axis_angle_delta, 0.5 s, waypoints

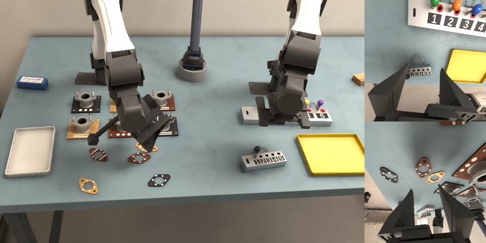R 399 -138 55, -20 42 -89, -82 -57 -8, 60. L 331 218 112, -4 2 -100, 2 100 2, 75. Camera 1092 -63 793, -73 3 -68, -2 100 6

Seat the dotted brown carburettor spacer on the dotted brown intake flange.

right position: 0.9 -0.6 -1.4; rotation: 0.08 0.37 0.92 2.3
left position: 0.0 0.0 0.0
